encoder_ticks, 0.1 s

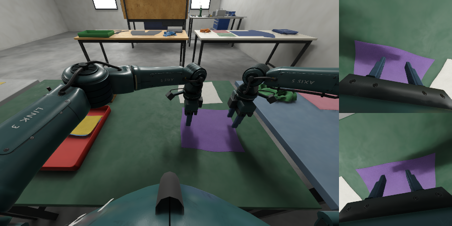R joints 108 52 -118 98 -80 76 -44, 477 -278 50, -1 1 -100, -100 7 1, 54. L joints 94 -5 -100 63 -82 83 153, 491 -83 46, 0 0 -100, 100 -7 0, 54. Torso joints 319. Base. Head 0 43. Camera 112 0 432, 73 0 -68, 0 -100 0
3279,2634,710,3160,1141,2910,1547,54,3113,1992,911,2762,1114,2990,3786,54,319,0,0,2048,2049,2537

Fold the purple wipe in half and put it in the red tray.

3273,2635,708,3162,1135,2903,1549,54,3096,1989,901,2756,1104,2975,3783,54,319,0,0,2048,2049,2537
